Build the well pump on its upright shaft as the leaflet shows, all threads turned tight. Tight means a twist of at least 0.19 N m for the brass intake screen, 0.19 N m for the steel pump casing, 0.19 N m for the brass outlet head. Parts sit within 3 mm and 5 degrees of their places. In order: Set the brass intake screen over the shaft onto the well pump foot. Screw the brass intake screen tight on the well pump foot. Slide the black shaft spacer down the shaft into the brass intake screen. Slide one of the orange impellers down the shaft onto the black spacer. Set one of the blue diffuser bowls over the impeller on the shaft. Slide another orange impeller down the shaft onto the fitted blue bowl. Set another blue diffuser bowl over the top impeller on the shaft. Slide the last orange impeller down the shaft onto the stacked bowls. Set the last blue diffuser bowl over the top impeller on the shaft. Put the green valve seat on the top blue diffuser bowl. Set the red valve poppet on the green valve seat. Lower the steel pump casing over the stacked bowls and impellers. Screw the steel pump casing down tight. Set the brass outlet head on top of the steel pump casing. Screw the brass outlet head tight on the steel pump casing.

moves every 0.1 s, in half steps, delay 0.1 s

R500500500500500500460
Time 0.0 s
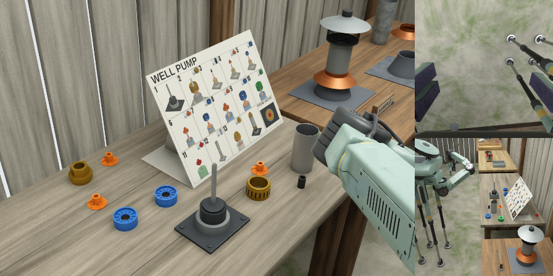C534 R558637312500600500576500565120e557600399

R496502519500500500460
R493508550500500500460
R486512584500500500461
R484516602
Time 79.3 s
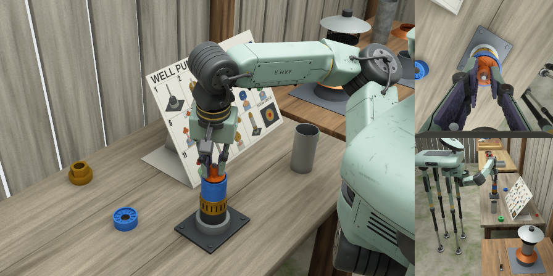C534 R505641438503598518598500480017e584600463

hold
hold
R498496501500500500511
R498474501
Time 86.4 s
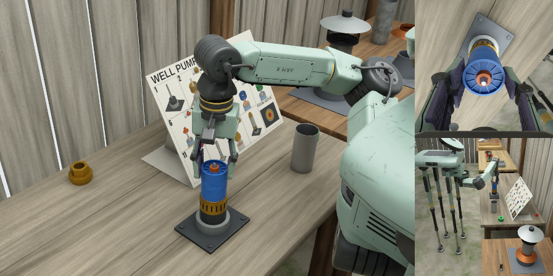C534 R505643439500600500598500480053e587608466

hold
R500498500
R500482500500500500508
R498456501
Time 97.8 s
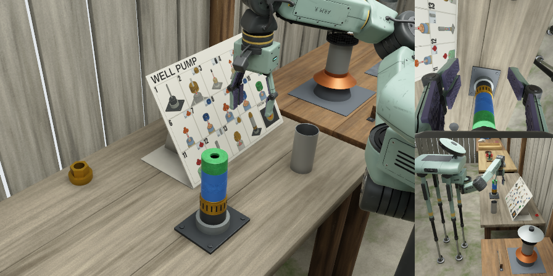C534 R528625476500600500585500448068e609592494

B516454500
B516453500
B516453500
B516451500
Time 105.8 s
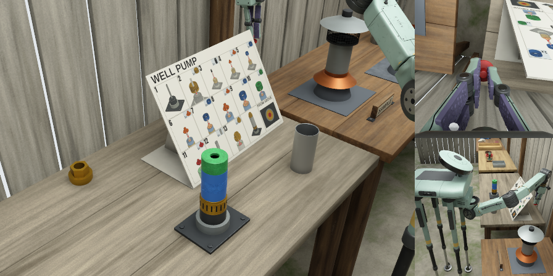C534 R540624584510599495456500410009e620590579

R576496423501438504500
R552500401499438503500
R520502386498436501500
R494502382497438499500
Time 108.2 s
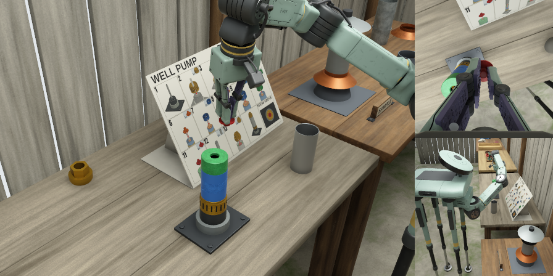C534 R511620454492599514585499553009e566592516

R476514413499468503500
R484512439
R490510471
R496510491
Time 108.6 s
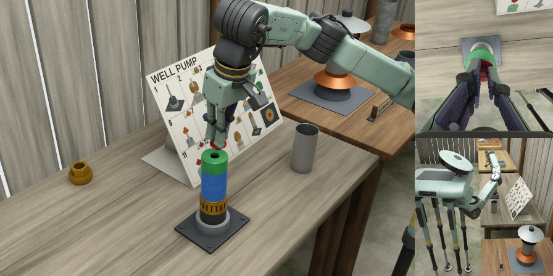C534 R507622437489599513573499568009e564595497

R498508501
hold
hold
hold
R495502503
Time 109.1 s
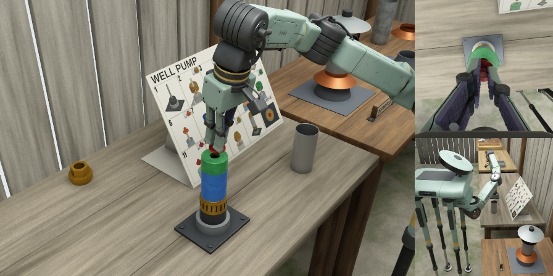C534 R507623437488599512573500568009e564595498

R494504506
R494506506
R496508505
R497512502
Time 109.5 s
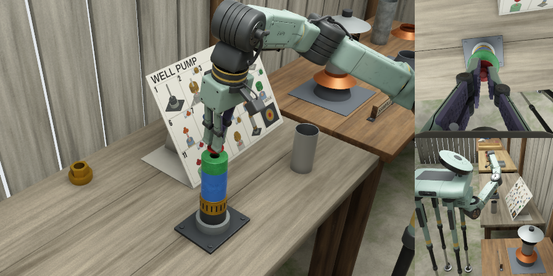C534 R506624438488599512573500568009e563596498

R498516501
R500518500
R500518500
hold
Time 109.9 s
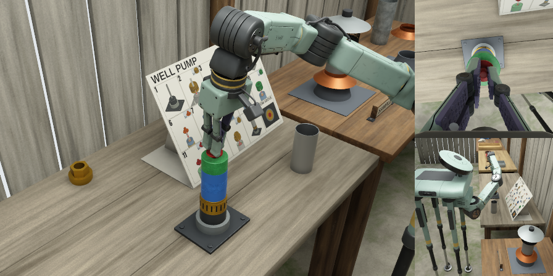C534 R505628438488599513573500568009e563597499

R500504500
hold
hold
R500500500500500500510
R500500500500500500507
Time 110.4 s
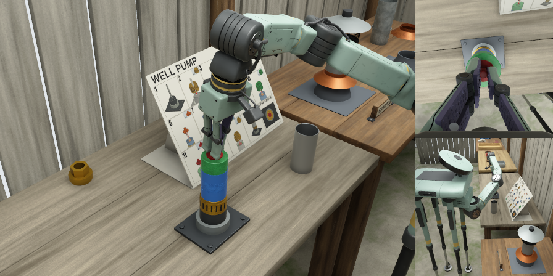C534 R505629438488599513573500568009e562597500

hold
hold
R500494500500500500510
R501472502497498499500
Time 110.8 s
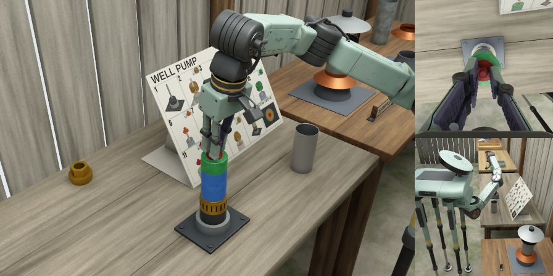C534 R505628438488599513573500568016e563597500

R506446506496498498500
R528438525496494498500
R553452547498490497540
R570476569498486497540
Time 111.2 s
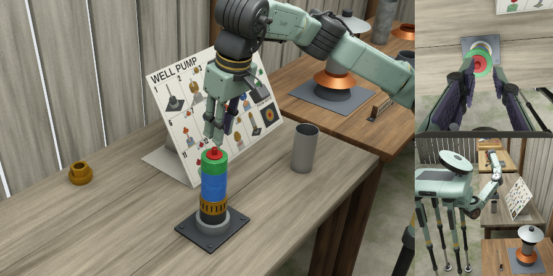C534 R511618443489599510570501571029e565592506

R579498580497484495540
R583516582496484493540
R586526582496484493533
R585532581497484492500
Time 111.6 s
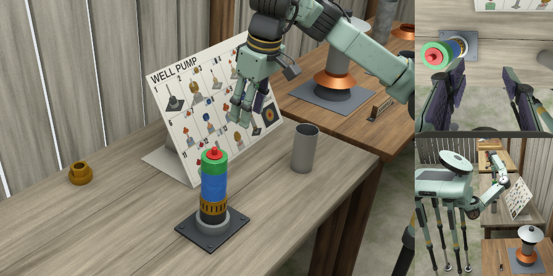C534 R525619457490599506563501578058e568592525

R583536579497486492500
R583542579497486492500
R580544577497484492500
R580548577499484491500e546532594
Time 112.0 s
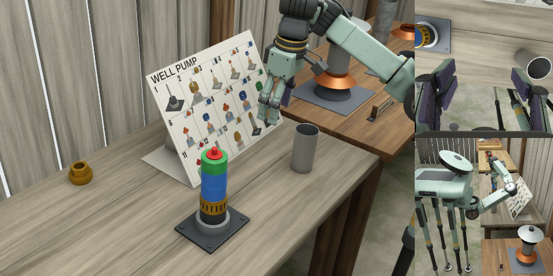C534 R542626472493600503555501584078e574597547

R578552575499484491500e559524593
R578560575497484492500e567528590
R574562569497484492500e574522583
R558558555497488492500e565520565
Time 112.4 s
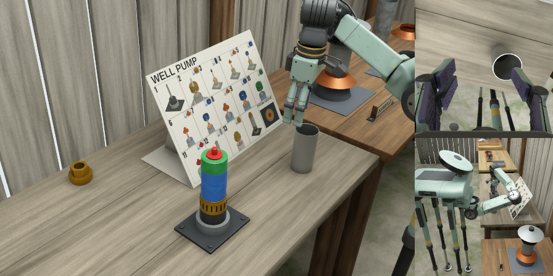C534 R559638489497600500543501590078e589604570

R544548541e544524545
R523530521499498496500e518522524
hold
R501502502
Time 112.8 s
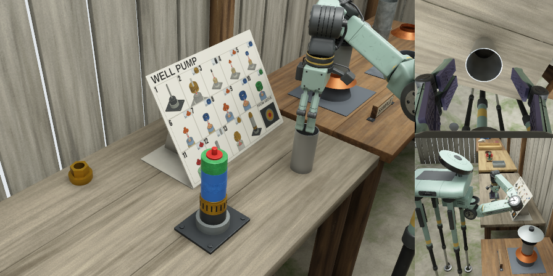C534 R565645494500600500541500591078e595607576

hold
R500506500
R499532498
R499562498
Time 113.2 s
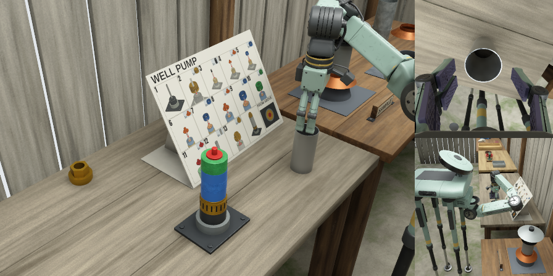C534 R565646494500600500541500591078e595608577

R498576501
R498572501
R500552500
R502532499500500500471
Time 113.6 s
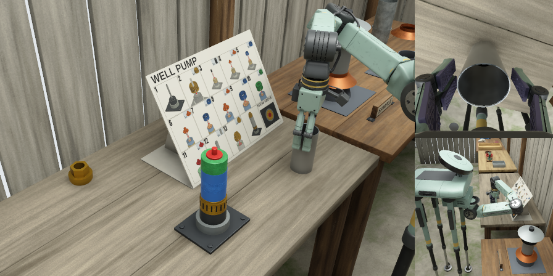C534 R565661494500600500541500591078e594614578

R500514500
R500506500
R500502500
hold
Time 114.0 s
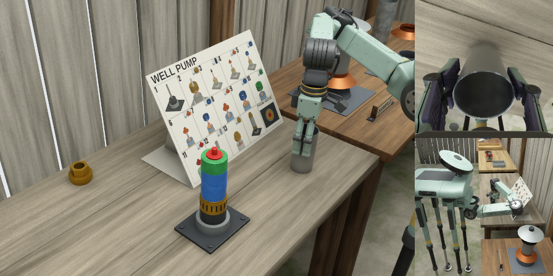C534 R565664494500600500541500591062e594616579

hold
hold
hold
R500472500500496500500
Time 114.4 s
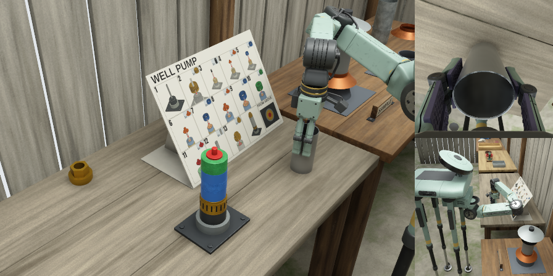C534 R565664494500600500541500591059e594616579

R500440500500494500500
R500410500500492500500
R500394500500492500500
R499386498500490500500
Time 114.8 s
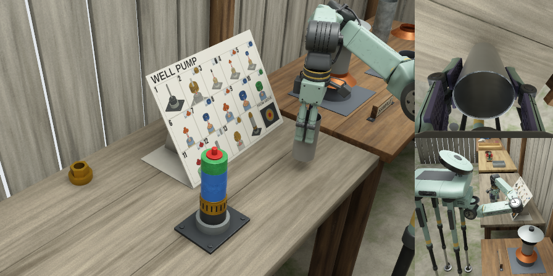C534 R565651494500600500537500593059e594612578

R499386498500490500500
R500386500500490500500
R500390500500490500500
R500390500500490500500
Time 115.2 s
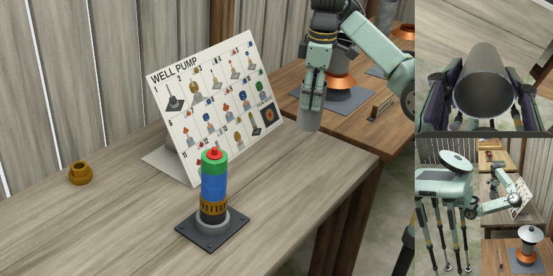C534 R565628494500600500530500595059e594602573

R500396500500492500500e503448469
R500414500500494500500e514448474
R500442500501496502500e522454483
R500470500e516472492
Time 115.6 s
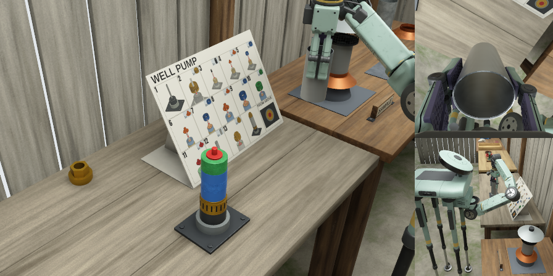C534 R565608494500600499525500597059e595592568

R500488500500498500500e508488497
hold
hold
hold
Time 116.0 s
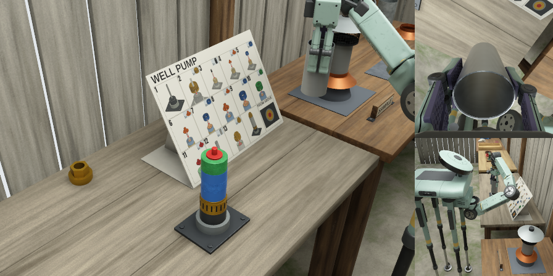C534 R565606494500600500524500597059e597589567

B499502500
B499505500
B498508500
B497512500
B496515500
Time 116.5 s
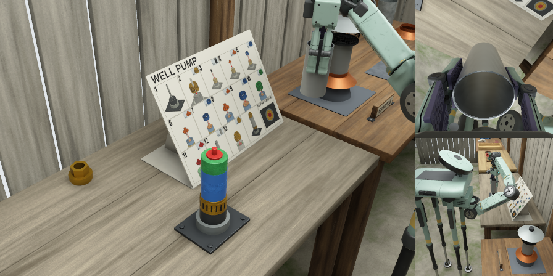C534 R564606493500600500524500597059e596589565

B495519500
B494522500
B493524500
B493527501
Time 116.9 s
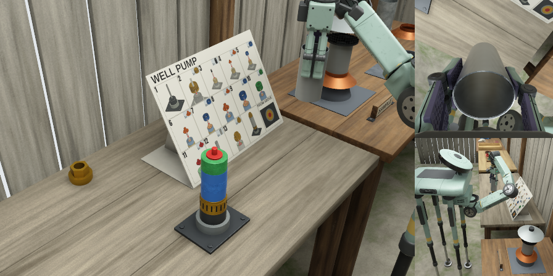C534 R559606486500600500524500597059e590589557

B492530501
R499500498 B492533500
B491536500
B490538500
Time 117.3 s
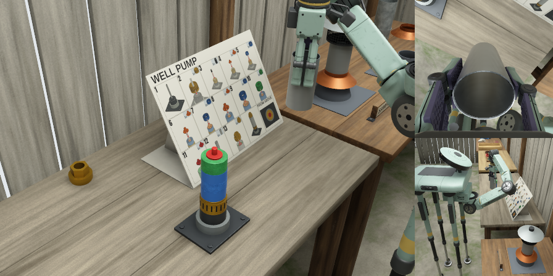C534 R551606475500600500524500597059e582589546

B489540501
B489542500
B489543500
B488545500
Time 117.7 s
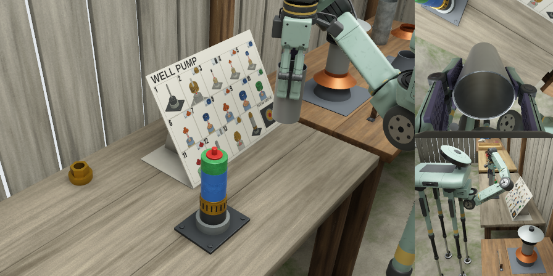C534 R543606462500600500523500597059e575589535

B487546501
B487547501
B487548500
B488548500
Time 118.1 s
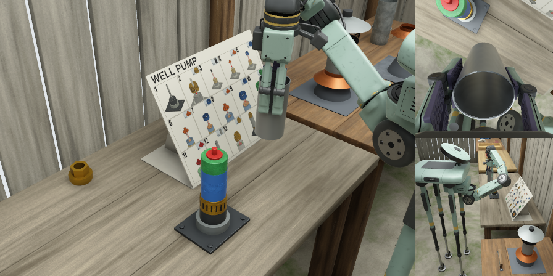C534 R532606446500600500523500597059e563589519

B488548500
B488547501
B487547501
B487547501
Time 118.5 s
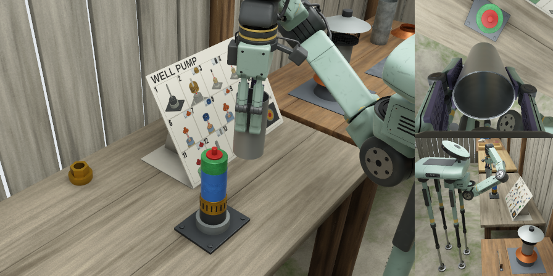C534 R520606430500600500523500597059e552589502

B488546500
B488546500
B488545500
B489542501
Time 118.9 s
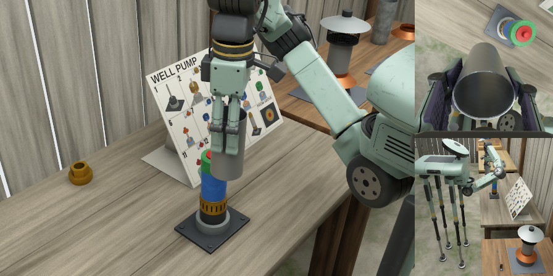C534 R507606411500600500523500597059e537589482

B490540500
B490538500
R500498500 B490536500
B491534501
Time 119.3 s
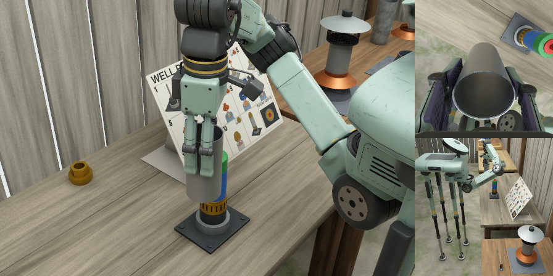C534 R497606397500600500523500597059e528589468

B492531500
B493529500
B493526500
B494523500
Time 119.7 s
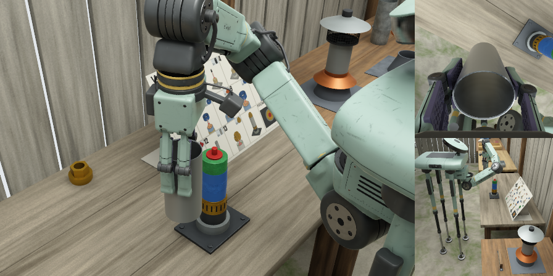C534 R490606387500600500523500597059e521589458

B494519500
B496516500
B497513501
B498510501
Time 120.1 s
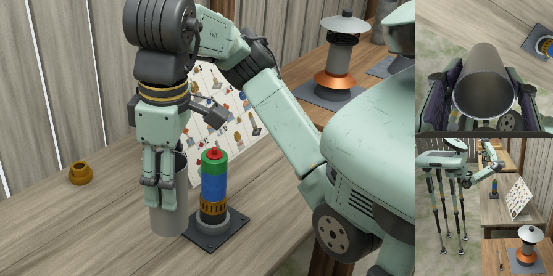C534 R486606380500600500523500597059e517589452

B498506500
hold
hold
hold
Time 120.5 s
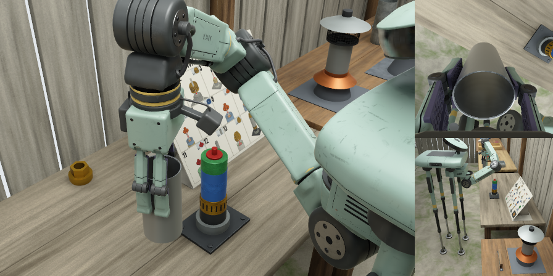C534 R484606378500600500523500597059e516589451

hold
hold
R510498529500498500500e529500522
R522496562500496500500e562500543
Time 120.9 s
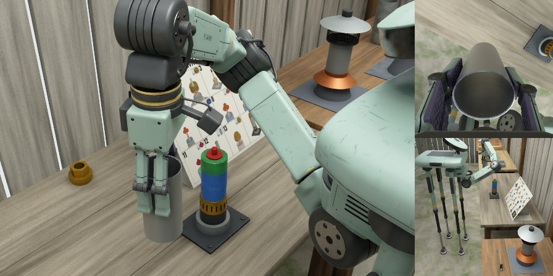C534 R485606378500600500523500597059e516589451

R533496593500496500500e595500560
R539496606500494500500e615498558
R540494611502494499500e629496549
R542492614502492499500e635494538
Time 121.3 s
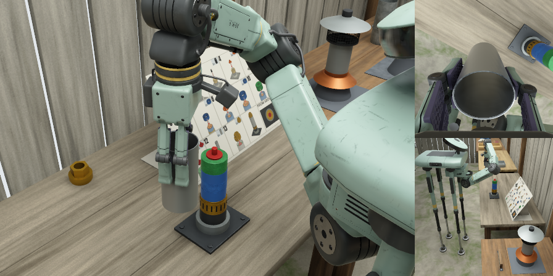C534 R492606400500600499519501598059e540589464

R540492611502492499500e631492521
R538492612502494499500e632490511
R537492614502494499500e626490498
R535494611500494500500e613492490
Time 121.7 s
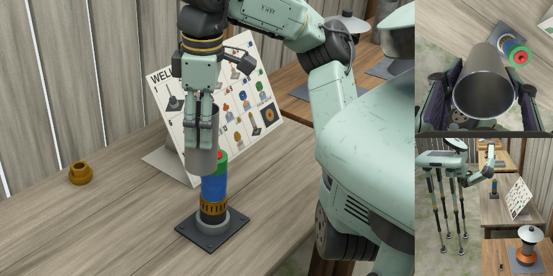C534 R500605423500600500514500599059e566588467

R528504594500494500500e584502493
R519512572e554510498
R509514542e527510501
R503512515e511506502
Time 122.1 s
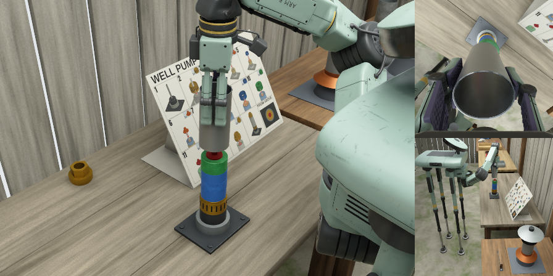C534 R505607438500600499511501599059e579589466

R500506500e501502502
hold
hold
hold
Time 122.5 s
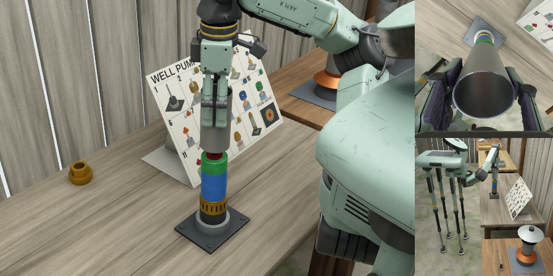C534 R505608439500600500511500599059e580590466

R500516500500494500500
R500534500500490500500
R500538500500490500500
R500526500500494500500
R502522499500494500500e505510504
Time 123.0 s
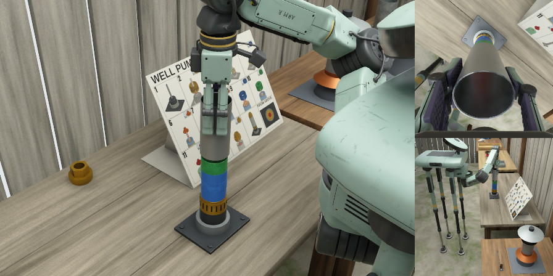C534 R505613439500600500506500600059e579593468

R502524499500494500500
R500534500500490500500
R500544500500488500500
R500550500500486500500
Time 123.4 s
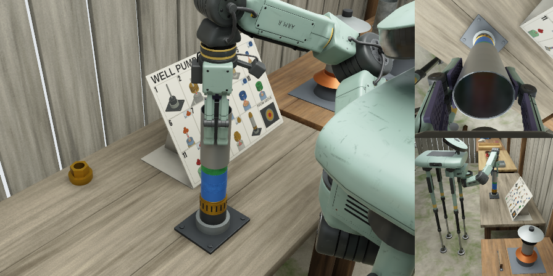C534 R505619438500600500501500600059e580597470

R500552500500486500500e504532514
R500552500500486500500
R500552500500488500500
R500548500500490500500
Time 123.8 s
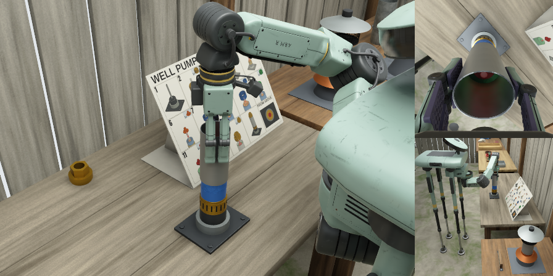C534 R505631438500600500490500599059e581606474

R500544500500490500500
R500534500
R500524500
R502512499
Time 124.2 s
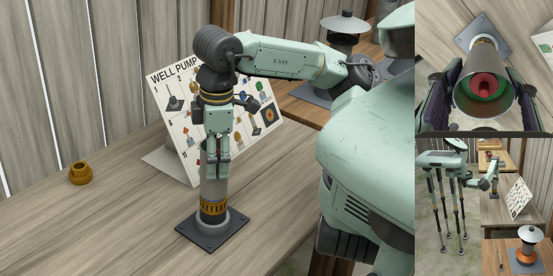C534 R505639439500600500485500599059e581610475

hold
R500504500
hold
R500504500500506500500
R500504500500536500500e518474488
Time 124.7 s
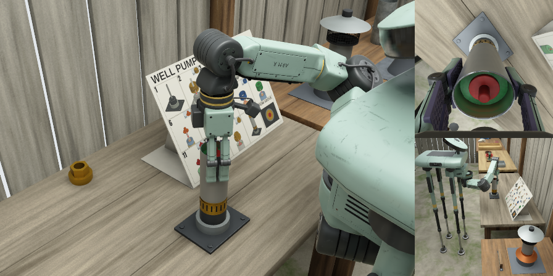C534 R505640438500600500485500599059e581611476

R500504500500574500500
R500504500500602500500
R500504500500614500500e537430459
R500504500500618500500e525450469
